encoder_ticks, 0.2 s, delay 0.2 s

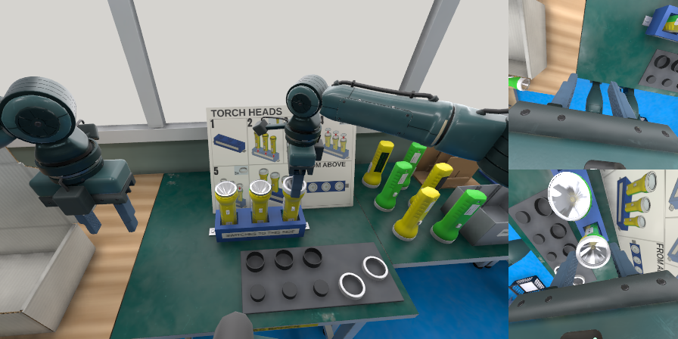R joints 88 30 -88 87 88 -91 -25, 509 -128 173, 0 0 -100, 99 -13 0, 54. L joints 96 57 -89 122 96 -93 64, 379 216 221, 0 0 -100, -1 -100 0, 52. Torso joints 414. Base. Head -4 40. Camera 114 -6 551, 76 -5 -64, -7 -100 0
3046,2391,1046,3039,3046,1017,1759,54,3140,2700,1037,3432,3143,985,2778,52,414,0,0,2048,2003,2504

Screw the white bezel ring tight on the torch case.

3046,2391,1041,3038,3046,1021,2020,49,3138,2700,1036,3432,3140,987,2778,52,415,0,0,2048,2004,2504
